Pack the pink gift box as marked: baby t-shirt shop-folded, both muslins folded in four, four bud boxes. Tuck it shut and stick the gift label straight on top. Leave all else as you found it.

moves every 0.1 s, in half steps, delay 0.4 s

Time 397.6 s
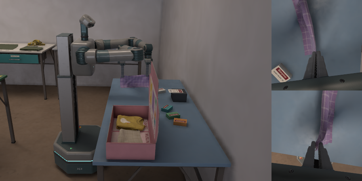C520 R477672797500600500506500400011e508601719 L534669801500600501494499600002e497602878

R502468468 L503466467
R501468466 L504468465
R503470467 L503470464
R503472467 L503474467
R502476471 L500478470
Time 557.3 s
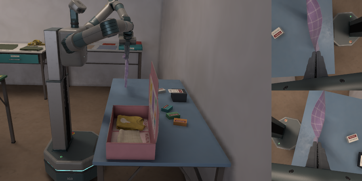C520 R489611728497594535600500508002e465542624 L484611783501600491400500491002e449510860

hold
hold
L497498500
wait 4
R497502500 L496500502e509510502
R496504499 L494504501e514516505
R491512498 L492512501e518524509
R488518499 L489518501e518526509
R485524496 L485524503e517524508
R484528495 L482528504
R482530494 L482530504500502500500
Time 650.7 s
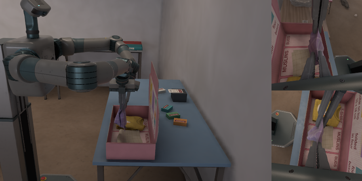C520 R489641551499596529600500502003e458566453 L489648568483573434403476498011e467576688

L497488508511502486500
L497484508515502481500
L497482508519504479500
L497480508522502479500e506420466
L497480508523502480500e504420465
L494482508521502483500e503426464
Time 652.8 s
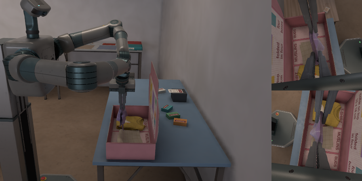C520 R489641551499596529600500502003e458566453 L489642571501589455400500498011e468548677

R524502501500500487500 L524502501501500488500
R533504500499500484500 L533504503502500484500
R538508499499500482500 L540506503503500480500
R543510500500500480500 L542508505504498478500
R543510500500500477500 L542508505504498478500
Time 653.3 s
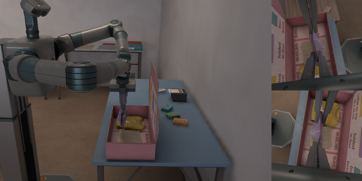C520 R491641551502595530600498502003e458567452 L490642571503589455400502498011e468548677

R543512500500500477500 L542510505504498478500
R542512502500500477500 L540512503504500478500e506496482
R540516501500500480500 L540516503503500480500e508502483
R540518501500500480500 L539516502502500481500
R537520501501500483500 L538520504501500483500
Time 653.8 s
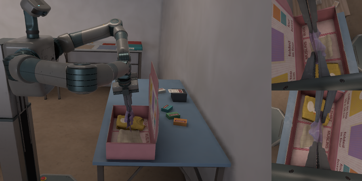C520 R500643551514594530599484502003e458568453 L499644571515589458401516498008e469546674

R534524501499500484500 L536522503501500483500
R533524500499500484500 L533524503501500483500
R530526500499500484500 L530526503499500484500
R528528499499500484500e505522506 L527528501499500484500
R527528501499500484500e505522504 L526528502499498484500
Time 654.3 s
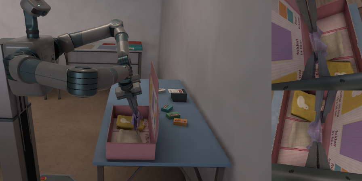C520 R508647551527591530596471502003e458571453 L508648572527587459404529498008e470547671

R527528501499500484500e506522505 L524530501501498486500
R524530501501500486500 L523530503500500487500
R520534500500500490500 L520534503500500490500
R517534501 L519534502e509538492
R514536501 L516536502501500496500e509530489
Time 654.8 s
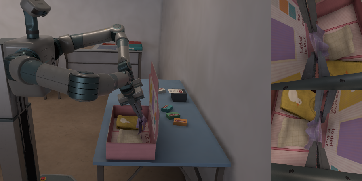C520 R515653551537588530592461503003e459575453 L514654572537584459408539498008e472555672

R512538501500502497500 L512538501
R510538500 L508538503
R503538500500500500500 L502538501500500500500
R490534500499500504500 L489534501499500504500
R477528500500500510500 L476528502500500510500
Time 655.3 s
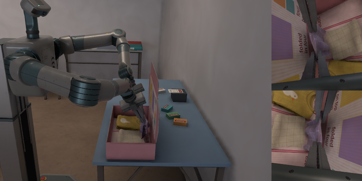C520 R519660551541586531590456503003e460581454 L519661572541582460410544498008e474563671

R463520499499500514500 L463520502499500514500
R456512498499500517500 L456512501499500517500e502486491
R453506499499500517500 L452508500499498517500e503482487
R453504499499500517500 L452504500501498518500e503480487
R453506499499500517500 L452506500499500517500e501482488
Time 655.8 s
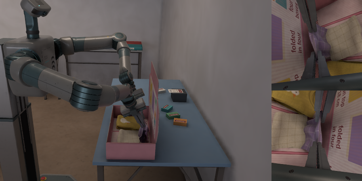C520 R518668551539587531591459502003e460585455 L518669572539583459409542498008e474569670

R453510499498500516500 L454508500501500516500e502488491
R457510500499500514500 L457510500499500514500
R462510501499500512500 L462510501500500513500
R472508501500500510500 L469508501500500510500
R479506501 L479506501
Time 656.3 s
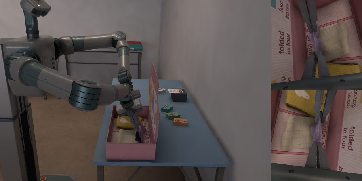C520 R509670551528591530595470502003e460585455 L509671572528587459405530498008e475566669

hold
L492500501
hold
R497498500
hold
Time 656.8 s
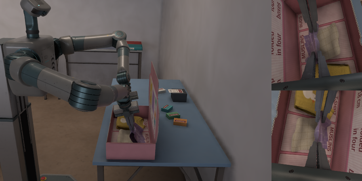C520 R503672551521593530597477502003e459585454 L503673572522589459403523497008e475565669

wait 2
R496498499499500502500 L496500502499500502500
R493500499 L492502501500500503500
R486504499499500504500 L484504501499500504500
R478508498499500507500 L477508500501500506500e500516503
R471512498499500507500e502502501 L472512501499500507500e501526506
R468516498500500510500 L469514501501500508500e500528510
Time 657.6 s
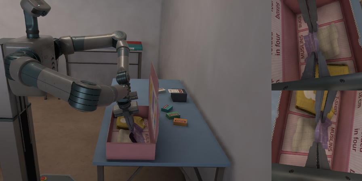C520 R503672551521593530597477503003e459585454 L502673572522589459403523497008e475566669

R467518500500500510500 L467516500500500510500e501524506
R467520500500500510500 L467520500500500510500e502522501
R467522500498500509500 L469522501500500510500e501520498
R470522500498500509500 L470522500
R472524501499500507500 L472524501499500507500
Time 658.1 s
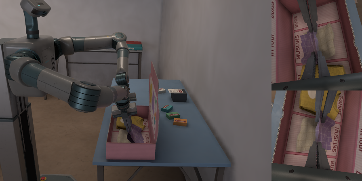C520 R499674550517594530598482503003e459585454 L498675571518589459402518497008e475569670

R474524500499500507500 L472524501499500507500
R474522500 L476522502
R479520501499500504500 L479520501
R484516501 L483516502500500503500
R490510500 L489510501
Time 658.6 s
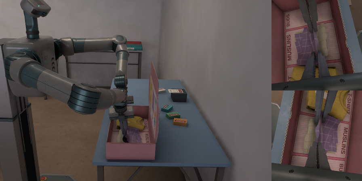C520 R493679550510595530599488503003e459588454 L492680571512590459401512497008e475573670

R493506499 L492504501
L494502501
hold
hold
hold
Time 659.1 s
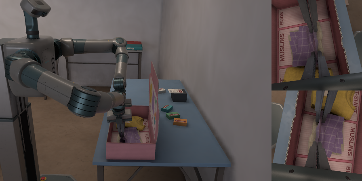C520 R489683550508595530600491503003e459591454 L488684571509591459400509497008e475577670

R497498500
R494498501
R490500500 L494498501
R487502500 L493500499
R484502501 L490500500
R482502501 L490502500
R482502501 L490500500
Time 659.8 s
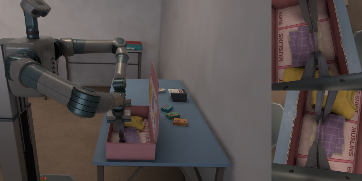C520 R488684550508595530600491503003e458591454 L488685571509591459400509497008e475577670

R483502499 L490502500
R487502500
R490500500
hold
L497498500
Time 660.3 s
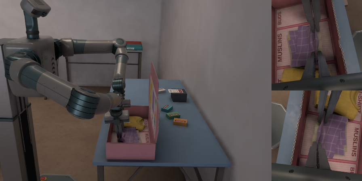C520 R485684550508595530600491503003e458592453 L487685571509591459400509497008e475578670

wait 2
R500494500 L499494502
R504488501 L499488502
R510476500499500502500e506480505 L502478501
R514466501e508474506 L504468501500500503500
R519454502500500503500e508464503 L509456502
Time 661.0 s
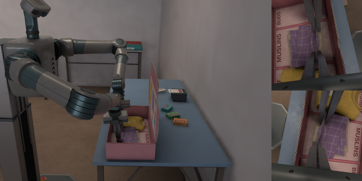C520 R484685550508595530600491503003e457592453 L486685571509591459400509497008e475579670

R519448502500500503500 L512448501e499450494
R522440502499500504500 L512442501500502503500
R519438502499500504500 L512440501499500504500
R518436503501500506500 L512440501499500507500
R514436501499500507500 L512440501499500507500
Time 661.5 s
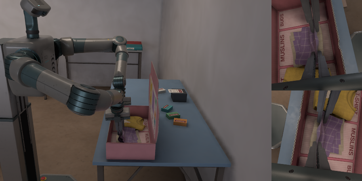C520 R487679550507595530600492503003e458589453 L488680571508591459400508497008e475574670

R512436501499500507500 L513438500499500507500
R512436501499500507500 L512438501499500507500e494468505
R509442502504500505500 L509438502504500505500
R506446502508500506500 L506436502508500506500
R503450500515500504500 L503436500515500504500
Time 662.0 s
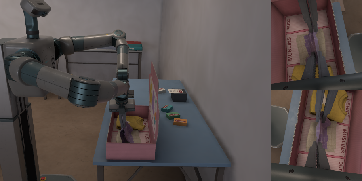C520 R491667550503595530600496503003e459581453 L490668571504591459400504498008e474564671

R500454500523500503500 L500436497523500503500
R498458499527500501500 L498436496527500501500
R496462495530500500500 L496438495530500500500
R498462496531500499500 L495440494530500500500
R495466496533500500500 L495442494533500500500
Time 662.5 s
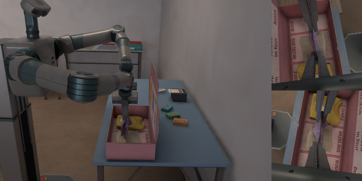C520 R493655550499594534600500503003e458576452 L493655571501593464400500498008e473556670

R494468498533500500500 L495442494533500500500e495438412
R493470499534500501500 L493446492534502501500e494444407
R491474498534500501500 L492450491534502501500e492454405
R491478498534500501500 L491454488536500500500
R494482501534500501500 L493460489534500499500
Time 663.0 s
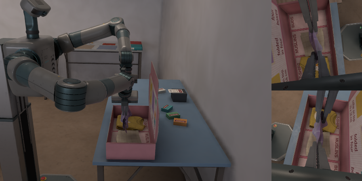C520 R493648550499584554600500503003e450580442 L492643570500599484400500497008e472543658

R496486502534500501500 L493464489534500499500
R496490505533500500500e468540480 L496468492533500500500
R498492506533500500500 L496472492533500500500
R499496504530502500500 L498478493530500500500
R499498504527502501500 L498482493528500499500
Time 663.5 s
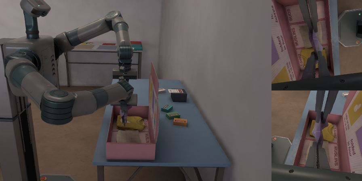C520 R492643549498569573600500503003e441587434 L491634567500600509400500498008e471532638

R498498503523500500500 L498486496523500500500
R498498503516500499500 L498490499516500499500
hold
hold
hold
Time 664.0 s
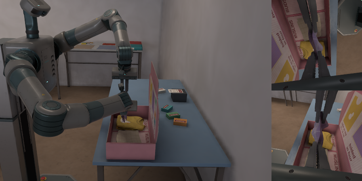C520 R492642549498551586600500502003e435596431 L491629565499595531400500498008e468530621

hold
hold
hold
R498498503500500500505
hold
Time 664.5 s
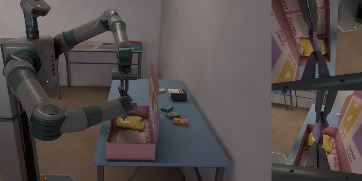C520 R492642549498547588600500502003e433600431 L491628565499594535400500498008e468530616

R498498503
hold
hold
hold
hold
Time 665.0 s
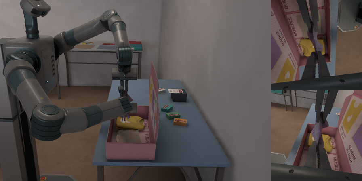C520 R492642549498547588600500502006e433600431 L491628565499594535400500498008e468530616

hold
hold
hold
hold
hold
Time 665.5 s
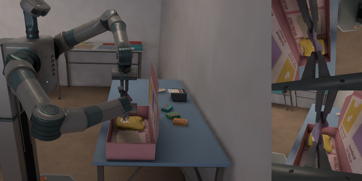C520 R492642549498547588600500502006e433600431 L491628565499594535400500498008e468530616

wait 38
R499498502500500500518
hold
hold
hold
R498498503500500500506
hold
hold
hold
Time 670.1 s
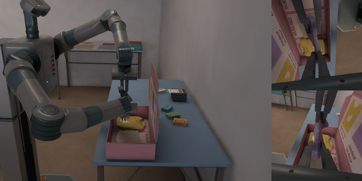C520 R492642549498547588600500502024e433600431 L491628565499594535400500498008e468530616

hold
hold
R498498503
hold
R496498505
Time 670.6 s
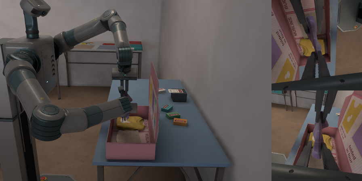C520 R492642549498547589600500502030e433600431 L491628565499594535400500498008e468530616

hold
hold
hold
R498500499501500498505
R498504493503500500520
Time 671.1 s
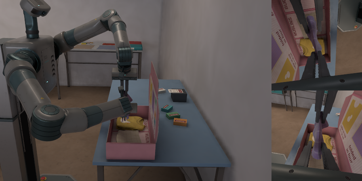C520 R492642550498547589600500502030e433600431 L491628565499594535400500498008e468530616

R498510486508500499500
R499516479514500501515
R500520474517500501500
R498520473517500501505
R499516479513500500500
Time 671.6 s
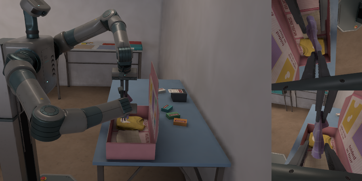C520 R492643549498546589600500502050e432600431 L491628565499594535400500498008e468530616

R498512486510500500500
hold
hold
L499498502
hold
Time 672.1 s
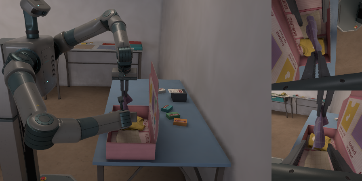C520 R492647544498536593600500503070e427607429 L491628565499594535400500498008e468530616

hold
hold
R498496496 L496498502500502500500
R497496488 L496498502500504500500
R498494473503500500500 L496498502500508500500
R498492460 L499498502500512500500
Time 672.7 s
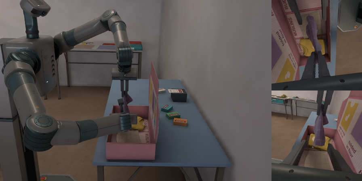C520 R492648543498534594600500502070e427609429 L491628565499594535400500498008e468530616

R498490448506500499500 L499498502500516500500
R497488445506500499500 L499498502500522500500
R499490456506500499500 L498498503497526500500
R502492471504500501500 L500498503494530501500
R501496486504500501500 L500496503493532502500
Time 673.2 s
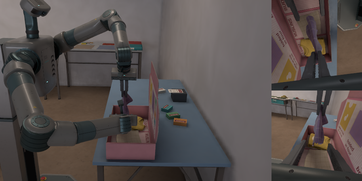C520 R492647538498533594600500502070e425608428 L491628565501594535400500503008e468530616

R503498492 L502496504492532504500
R504498495503500500500 L500494503492532504500
R501498496503500500500 L502492504492532504500
R500498497506500499500 L502490504492532504500
R500500497 L502490504490532503500e503498532
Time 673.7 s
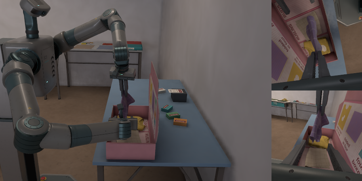C520 R492646530498529596600500502070e421608426 L492628565507594532403500522008e468529618

R500502500504500501500 L502488507490532503500
R500502500504500501500 L502488507492532504500
R499502502 L504488508492530504500
R499504502503500500500 L504488505493528502500
L504490505493520502500
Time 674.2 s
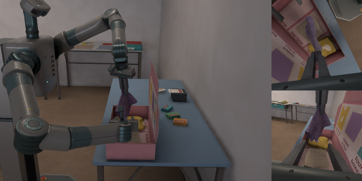C520 R493646529498527596600500502070e420609426 L492627565511596524410499544008e469529625

L502492504496514502500
hold
L498496503500504500500
hold
hold
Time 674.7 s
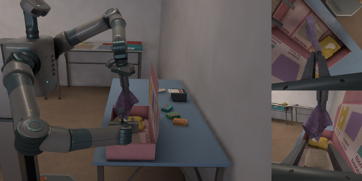C520 R493647529498524597600500502070e420611426 L494625566513598517421500561008e469529633

hold
hold
hold
L498498503
hold
hold
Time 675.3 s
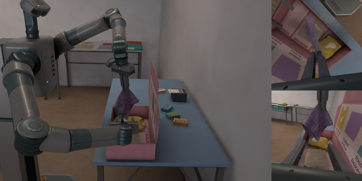C520 R493647529498524597600500502070e420611426 L494625566513598517422500563008e469529634

L498498503500498500500
R498498503 L498498503500494500500
R498496506497500500500 L498500503501488498500
R498494509496500499497 L496500502501482498500
R497492510493500499500 L494500501501478498500
R496490512491500498500 L494500501503474500500
R496490515490500500500 L494500501504472498500
R496490515490500500500 L494500501504470498500
R497490513490500500500 L494500501504470498500
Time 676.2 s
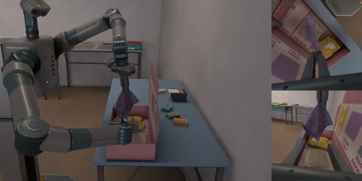C520 R493647529498525597600500502067e421611426 L494625566512598518419500558008e469529633

R496490512491500498497e513478500 L494500501504470498500
R497490513491500498500e514478501 L493500499504470498500
R495490514490500500500e512482501 L494500501504470498500
R496490515490500500500e510490503 L494500501503470500500
R497492513490500500497e510490503 L494500501503470500500
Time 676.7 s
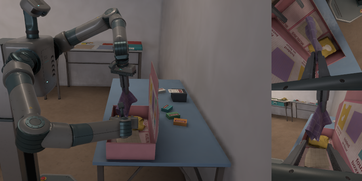C520 R493645532498531595600500502067e422608426 L493625566509597522409499541008e469529629

R497490513491500498500e515486504 L493500499504470498500
R497490513491500498500e513486503 L493500499504470498500e497500475
R496490512492500501500 L493500499502472497500
R496490512493500499500 L494498501501474498500
R495494509494500501500 L494500501501482498500
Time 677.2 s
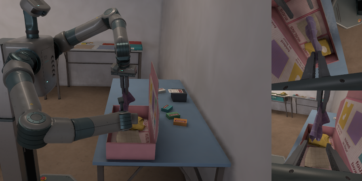C520 R493644534498538593600500502061e423604426 L492625566504596526402499520008e468529625

R497494508 L496498502501488498500
R499496504497500500500
L497498500500496500500
hold
hold
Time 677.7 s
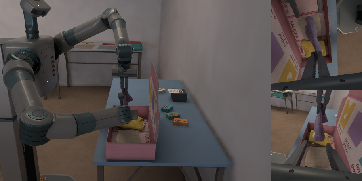C520 R492642536498543590600500502061e425601426 L491626565500596529400500501008e468528621

L498498503
hold
hold
hold
R498496506
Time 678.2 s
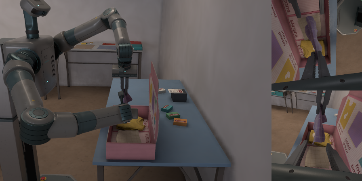C520 R493642536498544590600500502061e426601426 L491626565499596529400500498008e468528621

R500496510498500499500
R502494520
R505492529496500499500
R505492539494500501500
R506496545494500501500
R504502551
R502508550
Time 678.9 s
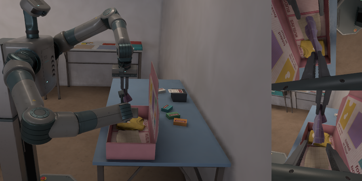C520 R493642538498544590600500502061e426600427 L491626565499596529400500498008e468528621

R498512544498500499500
R496514538
R495512529
R494510521
hold
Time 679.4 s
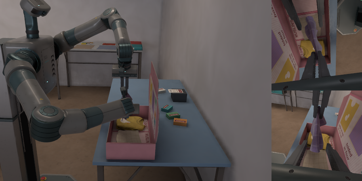C520 R494642547498546589600500502061e432601430 L491626565499596529400500498008e468528621

hold
R498498503
hold
hold
R499498502500500500493
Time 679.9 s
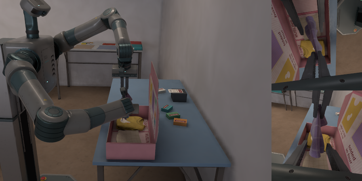C520 R494645552498547588600500502061e435602433 L491626565499596529400500498008e468528621

hold
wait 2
R496498502500500500483
hold
R493498502500500500483
R493498502
